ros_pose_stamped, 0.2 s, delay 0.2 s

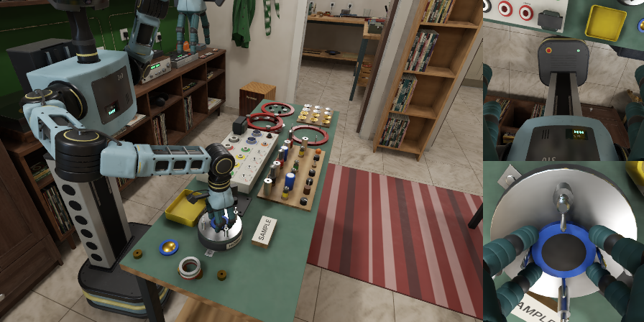R 542 -237 64, 0 0 -100, -58 82 0, 39, tips 19 -27 131, 19 28 131, -19 28 131, -19 -27 131. L 411 0 510, 0 0 -100, 0 -100 0, 112, tips 19 66 131, 19 -66 131, -19 -66 131, -19 66 131. Base. Camera 702 -811 680, -14 82 -56, 98 19 3
right_pose: {position: {x: 0.5422, y: -0.2374, z: 0.0643}, orientation: {x: -0.303, y: 0.953, z: 0.000, w: 0.000}}
right_gripper: {position: 0.0392}
right_thumb: {thumb_x: 0.0187, thumb_y: -0.0274, thumb_z: 0.1307}
right_index: {index_x: 0.0186, index_y: 0.0281, index_z: 0.1306}
right_middle: {middle_x: -0.0186, middle_y: 0.0282, middle_z: 0.1307}
right_ring: {ring_x: -0.0186, ring_y: -0.0274, ring_z: 0.1307}
left_pose: {position: {x: 0.4113, y: 0.0001, z: 0.5100}, orientation: {x: -1.000, y: 0.000, z: 0.000, w: 0.001}}
left_gripper: {position: 0.1117}
left_thumb: {thumb_x: 0.0186, thumb_y: 0.0661, thumb_z: 0.1310}
left_index: {index_x: 0.0186, index_y: -0.0661, index_z: 0.1310}
left_middle: {middle_x: -0.0186, middle_y: -0.0661, middle_z: 0.1310}
left_ring: {ring_x: -0.0186, ring_y: 0.0661, ring_z: 0.1310}
base: {forward: 0.0000, left: 0.0000, turn_left: 0.000}

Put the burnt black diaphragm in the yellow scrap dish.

right_pose: {position: {x: 0.5421, y: -0.2370, z: 0.0740}, orientation: {x: -0.303, y: 0.953, z: 0.001, w: 0.000}}
right_gripper: {position: 0.0242}
right_thumb: {thumb_x: 0.0187, thumb_y: -0.0225, thumb_z: 0.1299}
right_index: {index_x: 0.0186, index_y: 0.0212, index_z: 0.1292}
right_middle: {middle_x: -0.0186, middle_y: 0.0205, middle_z: 0.1292}
right_ring: {ring_x: -0.0186, ring_y: -0.0202, ring_z: 0.1292}
left_pose: {position: {x: 0.4120, y: -0.0003, z: 0.5099}, orientation: {x: -1.000, y: 0.000, z: 0.000, w: 0.001}}
